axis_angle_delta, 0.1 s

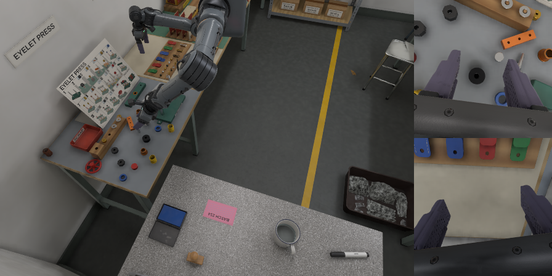R 516 -138 935, 0 0 -100, 0 100 0, 94. L 378 466 962, 62 1 -78, 2 -100 0, 58. Base. Camera -76 1171 1919, 10 -55 -83, -99 -12 -4

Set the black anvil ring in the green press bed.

right position: 0.0 0.0 0.0
left position: -0.2 -0.1 -4.7; rotation: -0.04 -0.43 -0.90 8.3
base: 0.0 0.0 0.0
